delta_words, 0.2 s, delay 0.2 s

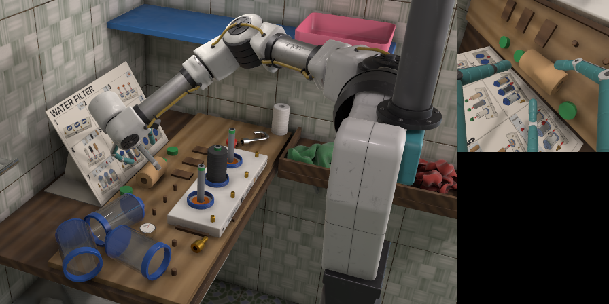R -195 808 1364, 21 77 60, -26 64 -72, 78, tips 0 -45 199, 39 22 199, -40 23 199. Base. Camera 1702, 2 50 87, 100 -5 0

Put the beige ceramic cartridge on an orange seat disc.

R down 5 tipaway 0t500499500i500500500m500500500 B500500500
